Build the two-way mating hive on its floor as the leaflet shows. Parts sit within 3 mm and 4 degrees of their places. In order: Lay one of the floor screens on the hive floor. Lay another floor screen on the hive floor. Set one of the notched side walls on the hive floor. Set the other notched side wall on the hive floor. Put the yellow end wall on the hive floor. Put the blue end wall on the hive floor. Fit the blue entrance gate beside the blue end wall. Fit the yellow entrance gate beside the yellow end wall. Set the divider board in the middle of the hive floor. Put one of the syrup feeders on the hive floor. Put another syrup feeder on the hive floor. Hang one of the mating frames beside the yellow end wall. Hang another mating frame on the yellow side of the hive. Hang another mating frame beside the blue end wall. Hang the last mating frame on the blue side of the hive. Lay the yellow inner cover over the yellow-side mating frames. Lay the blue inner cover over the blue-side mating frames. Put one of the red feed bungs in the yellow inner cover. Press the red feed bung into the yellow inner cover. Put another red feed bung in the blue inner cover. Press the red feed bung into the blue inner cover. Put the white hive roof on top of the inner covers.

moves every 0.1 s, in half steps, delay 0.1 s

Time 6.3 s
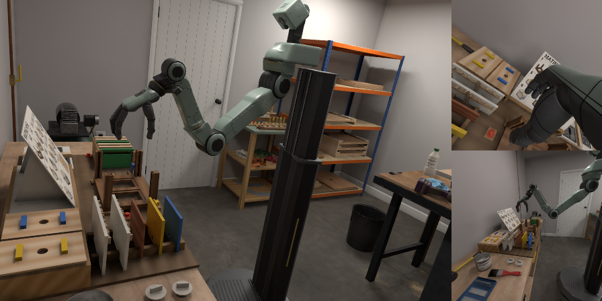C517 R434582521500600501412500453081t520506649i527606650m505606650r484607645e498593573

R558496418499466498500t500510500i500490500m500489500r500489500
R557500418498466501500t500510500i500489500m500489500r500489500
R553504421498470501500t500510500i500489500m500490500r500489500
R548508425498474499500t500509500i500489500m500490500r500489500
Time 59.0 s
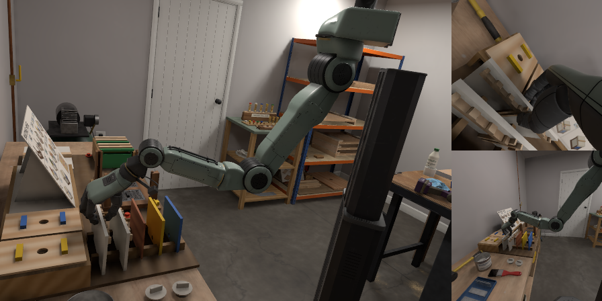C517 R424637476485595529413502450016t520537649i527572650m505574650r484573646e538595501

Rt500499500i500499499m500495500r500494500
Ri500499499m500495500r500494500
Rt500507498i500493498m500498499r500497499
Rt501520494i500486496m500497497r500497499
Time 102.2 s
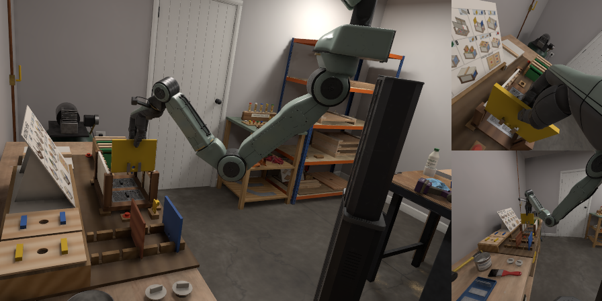C517 R428596547489599496444497583003t520543649i527567651m505565650r484562646e520596520

R499502502498496501500
R498510501498498501500t500520493m500498499
R500518500
R500518500
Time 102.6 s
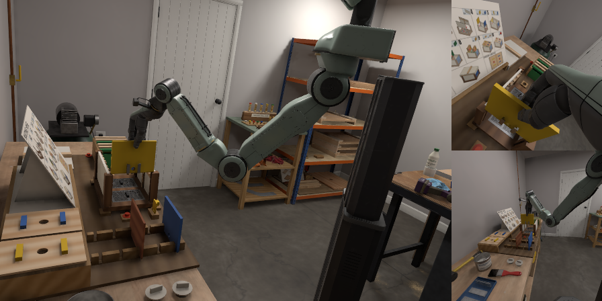C517 R428597547489599495442498581004t520543649i527567651m505565650r484562646e521597521

R500516500
R502510499
hold
hold
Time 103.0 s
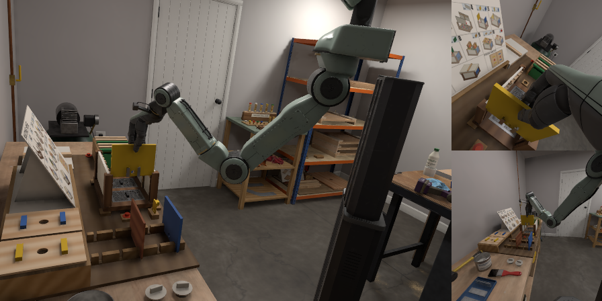C517 R428600547489599495442498581004t520543649i527567651m505565650r484562646e523598521

R501518502
R499538502498500501500
R499560502
R501572502
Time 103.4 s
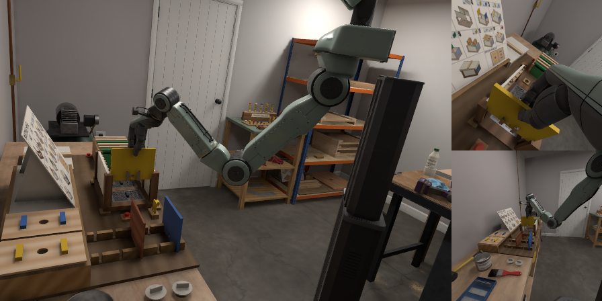C517 R428606548489599494442498581004t520543649i527567651m505565650r484562645e525599521

R502580499
R500578500
R500564500
R500548500
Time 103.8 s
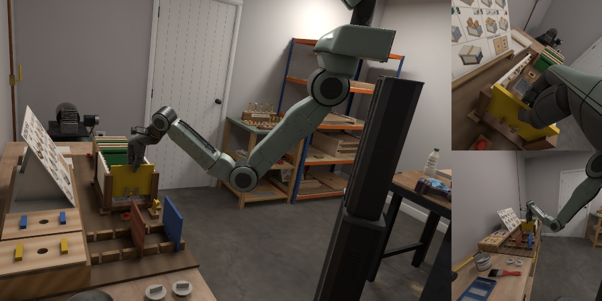C517 R428623548489599494442499581004t520543649i527567651m505565650r484562645e532604520

R500532500
R500522500
hold
hold
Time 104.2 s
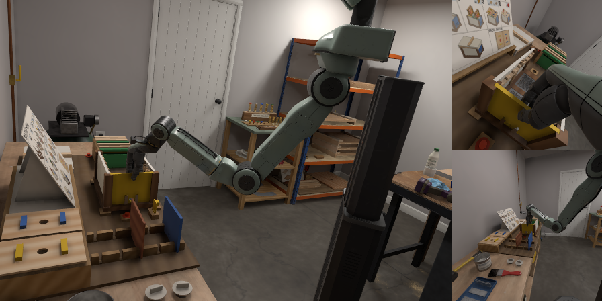C517 R428630548489599494442498581003t520543649i527567651m505565650r484561645e535606520

R500504500
hold
Rt499515495i500490496m500499499r501497499
Rt500505499i500497499m500499500r500499500
Rt500499500i500501500m500501500r500501500
hold
Rt500499500i500501500m500501500r500501500
Rm500502500r500501500
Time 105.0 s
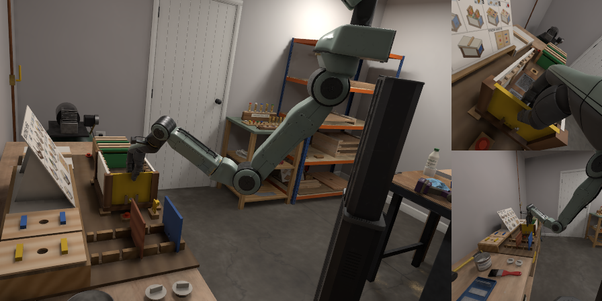C517 R428630548489599494442498581007t520541649i527568651m505566650r484563646e535606520

Rt500498500i500503500m500503500r500503500
Rt500494499i500508499m500507500r500509500
Rt500493499m500508500r500509499
Rt500497499i500505499r500510500
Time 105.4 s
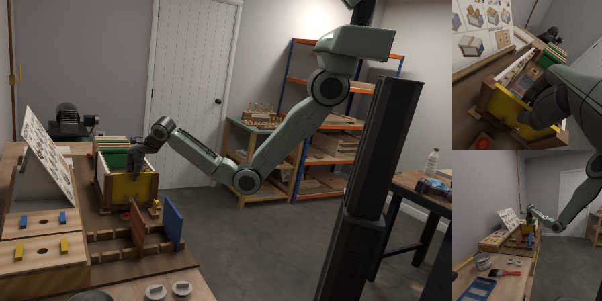C517 R428630548489599494442498581013t520539649i527572651m505570650r484566645e535606520

Ri500501500
hold
Ri500499500
hold
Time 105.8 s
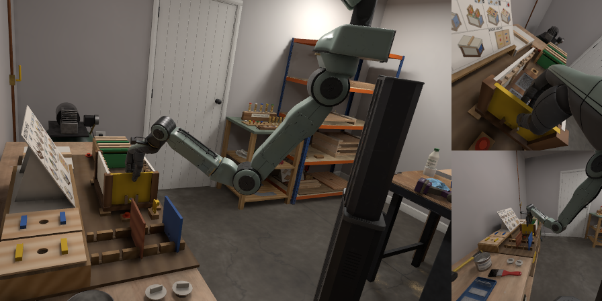C517 R428630548489599494442498581021t520536648i527576650m505576650r484576645e535606520

hold
R501482502
R501464502
R501458502
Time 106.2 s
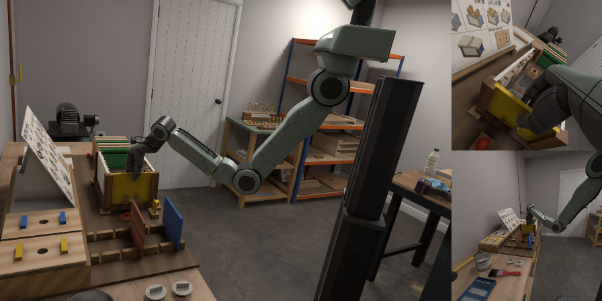C517 R428629548489599494442498581021t520536648i527576650m505576650r484576645e535606520

R501460504501500498500
R503460520504500491500
R507458540506502486500
R510454559508502485500
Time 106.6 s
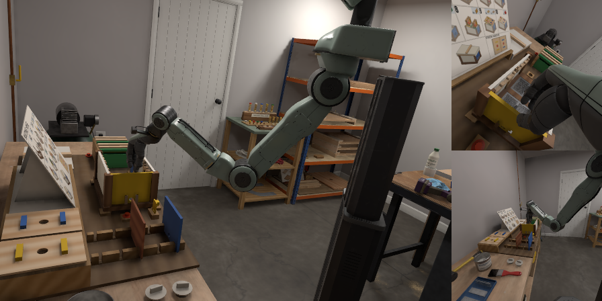C517 R429620550491600496442499581021t520536648i527576650m505576650r484576645e531603521

R516450574508502483500
R520450582508502483500
R521452584508502485500
R519454586509502487500
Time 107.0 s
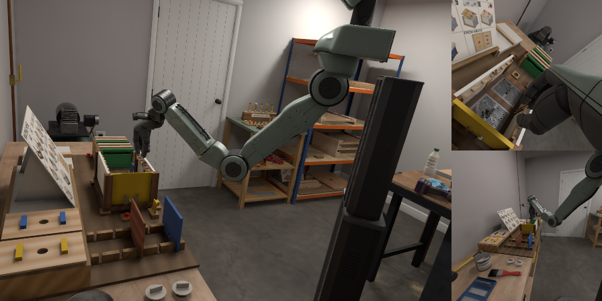C517 R432609565503600502443501582021t520536648i527576650m505576650r484576645e523597527

R519456586507502488500
R522460587505502488500
R520464590506500490500
R519474586506500490500
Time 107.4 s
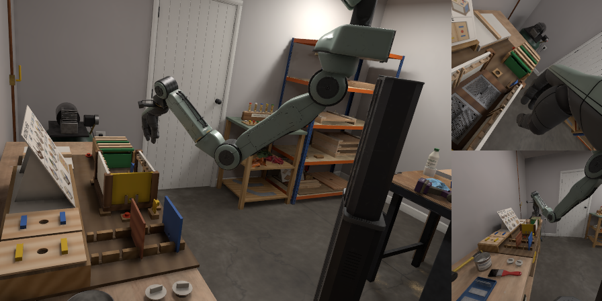C517 R437599585513599506445502583021t520536648i527576650m505576650r484576645e518590536

R517484578506502490500
R512496559506502492500
R506506536
R502504516
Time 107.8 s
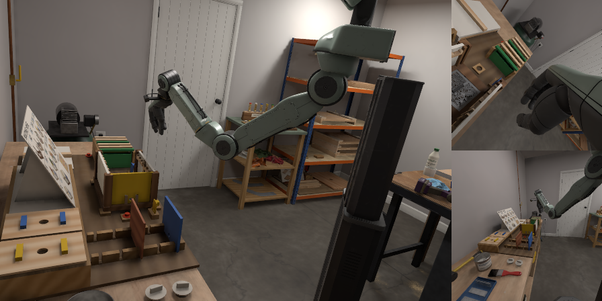C517 R441596602520598510445503584021t520536648i527576650m505576650r484576645e515585545

R501502504502500499500
hold
hold
R500498500
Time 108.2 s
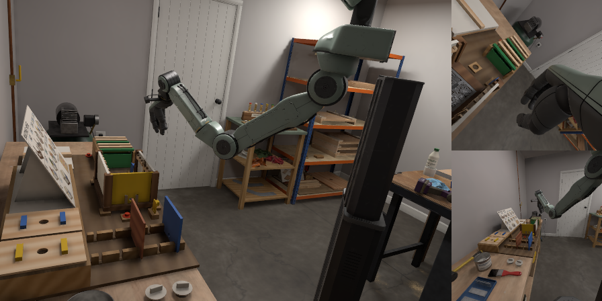C517 R441596604521597511445502584021t520536648i527576650m505576650r484576645e516585545

R500488500e500490500
R500472500e500472500
R500460500e500460500
R502458499e500458500
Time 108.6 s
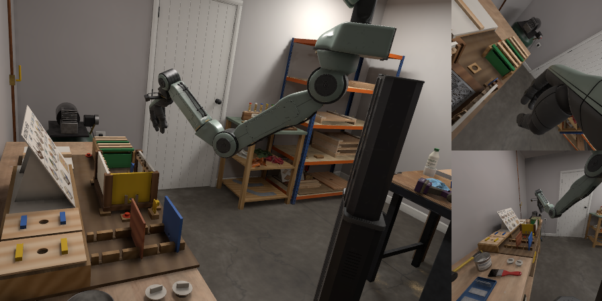C517 R441593604520597511445502584021t520536648i527576650m505576650r484576645e516582545

R502462499e502460499
R500474500e502470499
hold
hold
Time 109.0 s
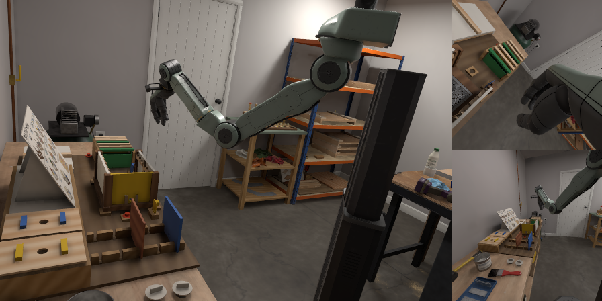C517 R441585604520597511445502584021t520536648i527576650m505576650r484576645e516574545

hold
hold
hold
hold
R500498500 B500500502
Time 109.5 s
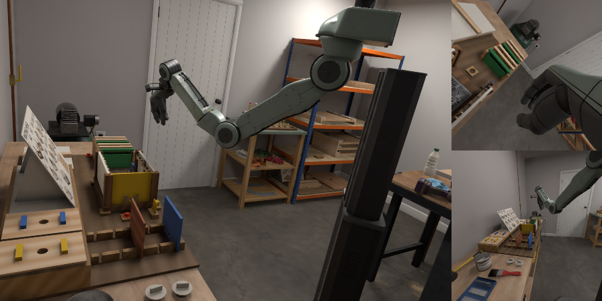C517 R441585604520597511445502584021t520536648i527576650m505576650r484576645e516574545

B500500505
B500500509
B500500512
B500500514
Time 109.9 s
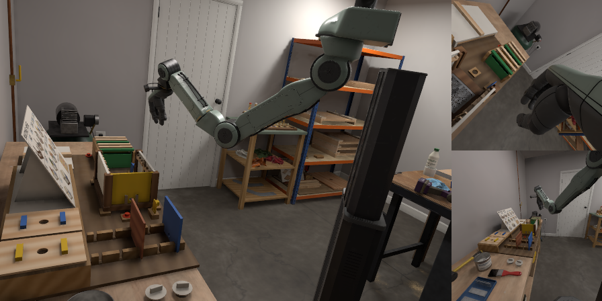C517 R439585601520597511444502583021t520536648i527576650m505576650r484576645e515574544

B500500516
B500500520
R499500498 B500500523
B500500525
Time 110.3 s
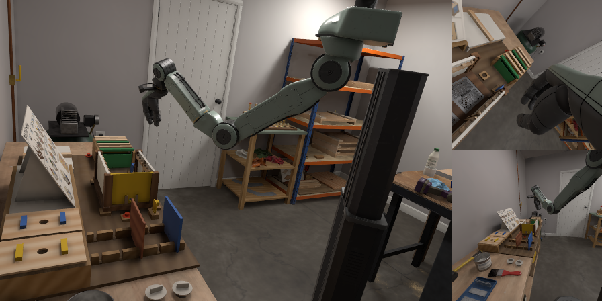C517 R435585592520597512439502579021t520536648i527576650m505576650r484576645e514574540

B500500528
B500500531
B500500534
B500500536
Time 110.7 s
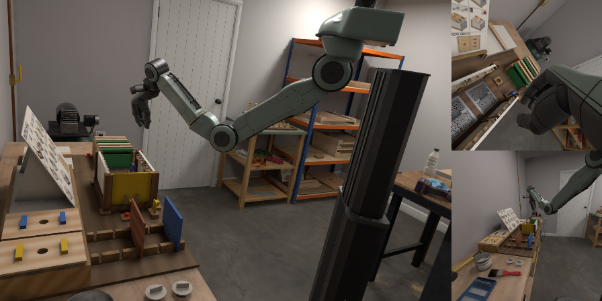C517 R428585576518597514432502574021t520536648i527576650m505576650r484576645e511574532

R499500498 B500500538
B500500541
B500500544
B500500546
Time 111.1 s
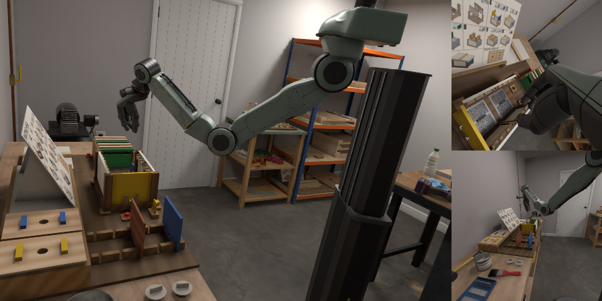C517 R420585554517597516424502565021t520536648i527576650m505576650r484576645e509574520

B500500548
B500500550
B500500553
B500500555
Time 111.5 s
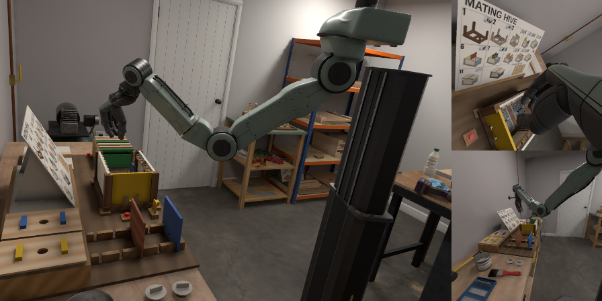C517 R415585526514597518415502553021t520536648i527576650m505576650r484576645e508574506

B500500556
B500500558
B500500560
B500500561
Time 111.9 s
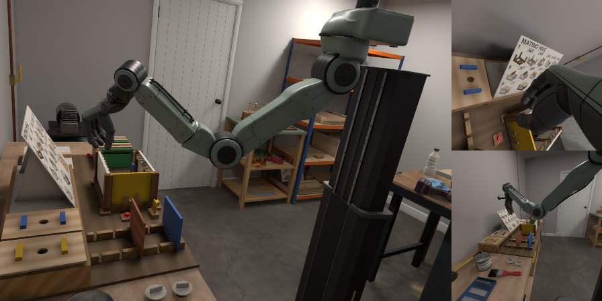C517 R415585492510597521407502537021t520536648i527576650m505576650r484576645e510574490

B500500563
B500500565
R501500498 B500500566
B500500566
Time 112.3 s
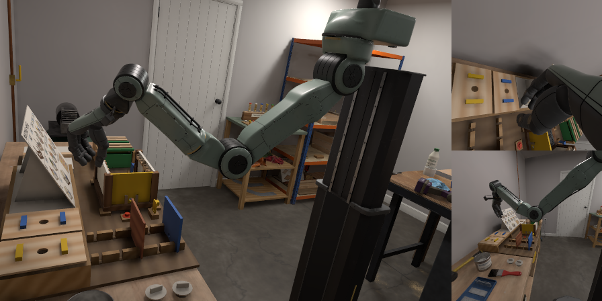C517 R422585455506597522402502518021t520536648i527576650m505576650r484576645e515574472

B500500568
B500500569
B500500569
B500500570
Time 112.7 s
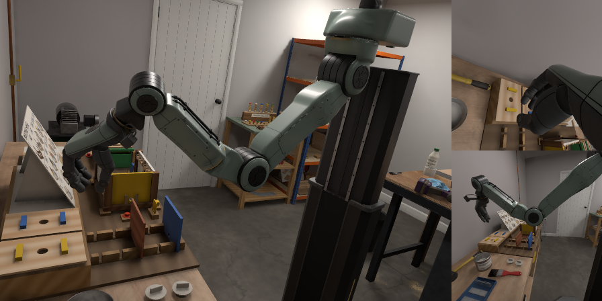C517 R437585418501597523400502497021t520536648i527576650m505576650r484576645e524574454

B500500571
R500498500 B500500572
B500500571
B500500572
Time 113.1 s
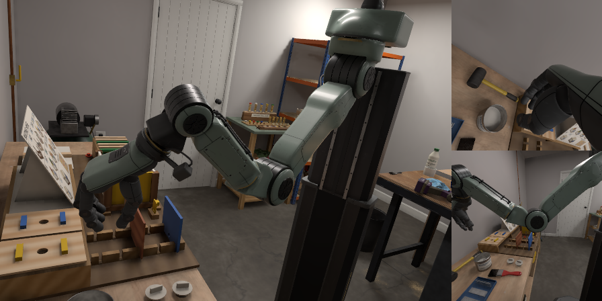C517 R460585384496597523403502475021t520536648i527576650m505576650r484576645e538574438

B500500572
B500500572
B500500572
B500500571
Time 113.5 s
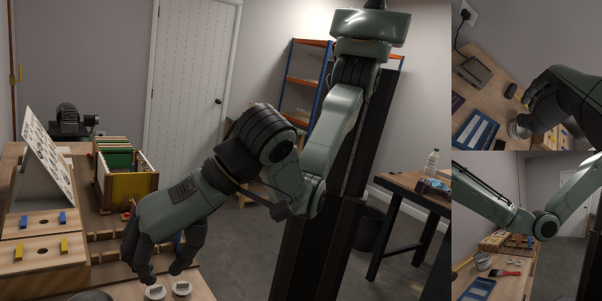C517 R491585355491597522411502454021t520536648i527576650m505576650r484576645e555574425

B500500571
B500500570
B500500570
B500500569
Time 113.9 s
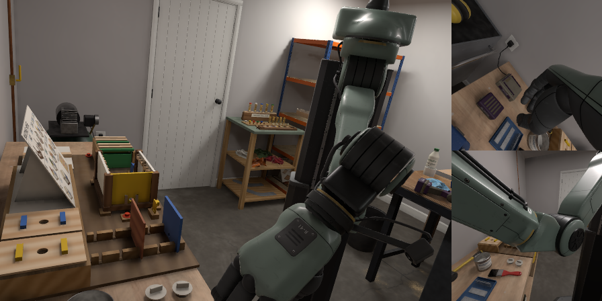C517 R527585334487597519423502436021t520536648i527576650m505576650r484576645e574574416

B500500568
B500500567
B500500566
B500500565
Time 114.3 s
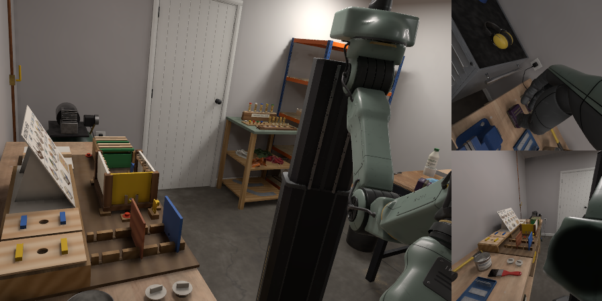C517 R565585322483597516438502421021t520536648i527576650m505576650r484576645e594574412

B500500563
B500500561
B500500560
R498500501 B500500559
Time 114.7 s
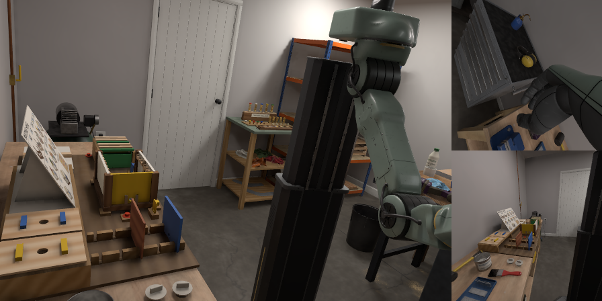C517 R601585318480597512455502411021t520536648i527576650m505576650r484576645e613574412

B500500557
B500500554
B500500553
B500500551
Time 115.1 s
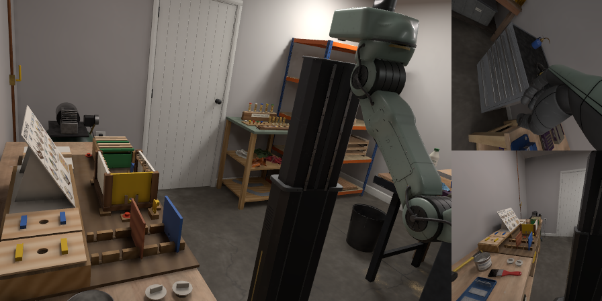C517 R634585320478597509471502404021t520536648i527576650m505576650r484576645e629574415

B500500549
B500500546
B500500544
B500500541
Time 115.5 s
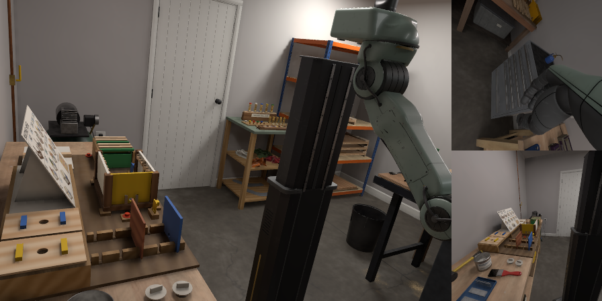C517 R662585327477597505485502401021t520536648i527576650m505576650r484576645e643574420

R498500501 B500500539
B500500536
B500500534
B500500531
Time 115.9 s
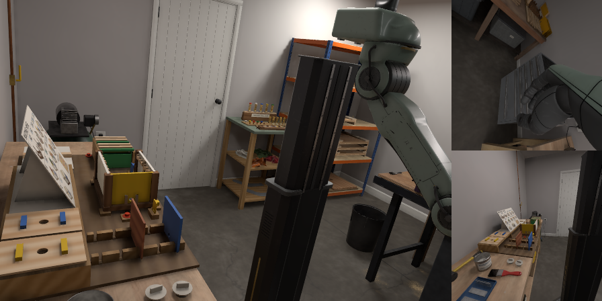C517 R682585335477597503497502400021t520536648i527576650m505576650r484576645e653574425

B500500529
B500500526
B500500523
B500500520
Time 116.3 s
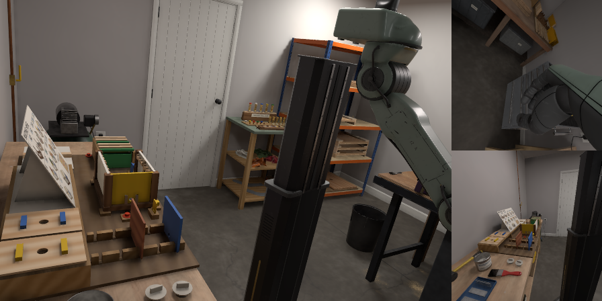C517 R697585343477597501506502400021t520536648i527576650m505576650r484576645e661574430

R498500499 B500500517
B500500514
B500500511
B500500508
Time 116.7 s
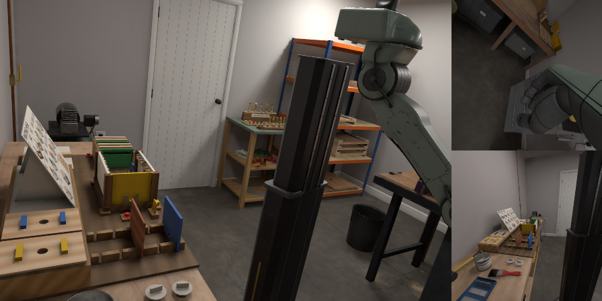C517 R705585347477597500511502401021t520536648i527576650m505576650r484576645e665574433

B500500505
hold
B498500499
B493500494
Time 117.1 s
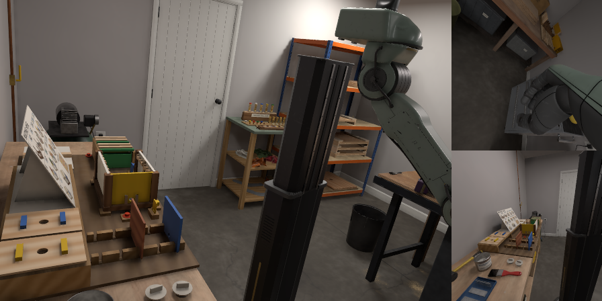C517 R707585349477597499512502401021t520536648i527576650m505576650r484576645e666574434

R498498501 B488500488
B482500483
B477501478
R494498502 B472501473
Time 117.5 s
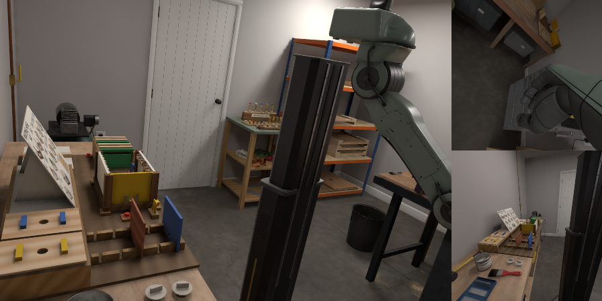C517 R696585349477597500508502400021t520536648i527576650m505576650r484576645e660574436

B467501470
B462501466
B458502461
B454502457
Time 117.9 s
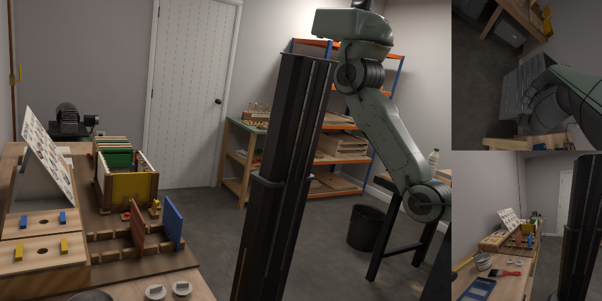C517 R670585352477597503498502400021t520536648i527576650m505576650r484576645e644574442

B450502455
R498498501 B446502452
B443503448
B441503445
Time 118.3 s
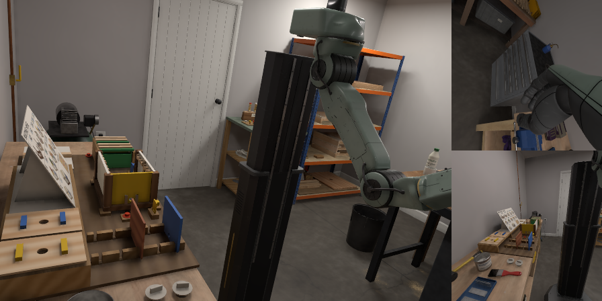C517 R631585361478597506483502401021t520536648i527576650m505576650r484576645e620574454

B439503444
B438504443
B437504441
B436504442
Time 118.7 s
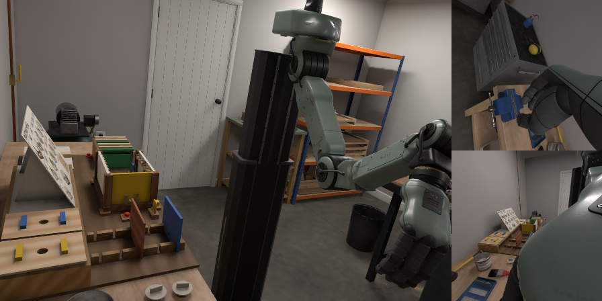C517 R587585380479597510466502406021t520536648i527576650m505576650r484576645e593574472

B435504442
B435504441
B436504443
B437504444
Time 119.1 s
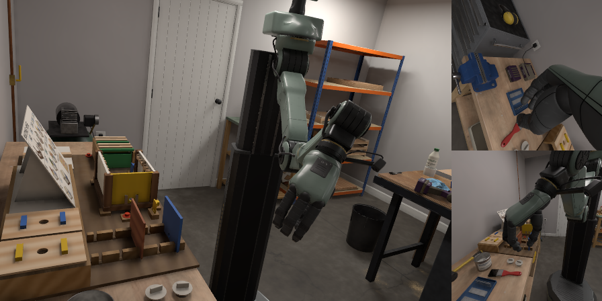C517 R546585408481597514449502414021t520536648i527576650m505576650r484576645e569574497

B438503445
B441503447
B444503448
B447503450
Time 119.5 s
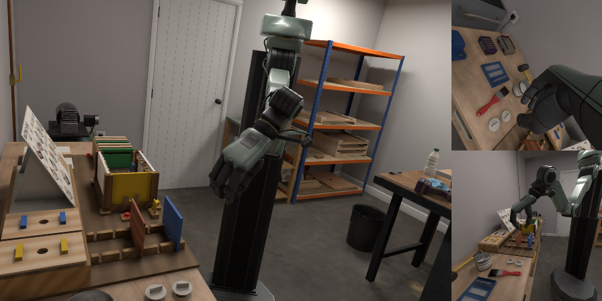C517 R513585440484597516435502424021t520536648i527576650m505576650r484576645e551574525

B450503454
B453503458
B457502463
R504500499 B462502467
